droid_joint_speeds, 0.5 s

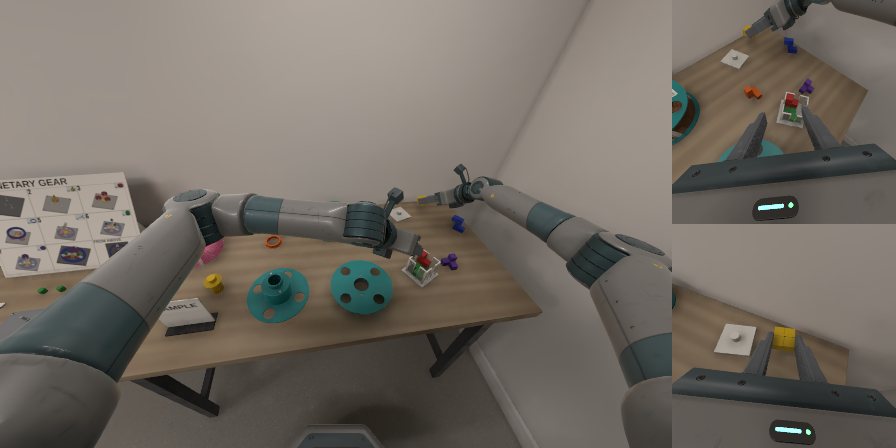R joints 70 43 -76 57 -85 34 -21, 904 -374 63, 69 34 -64, 42 -91 -4, 39. L joints 79 10 -87 115 -136 69 77, 560 -193 148, 44 -54 -72, -59 -78 22, 66. Torso joints 674. Base. Head 0 41. Camera 141 -3 606, 75 0 -66, 0 -100 0

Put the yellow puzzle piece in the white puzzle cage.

[-0.08, 0.04, 0.27, 0.30, 0.55, 0.48, -0.38, 0.74, -0.19, 0.43, 0.48, -0.22, 0.70, -0.39, 0.24, 0.49, -0.001, 0.000, 0.000, 0.000, 0.00, 0.00]
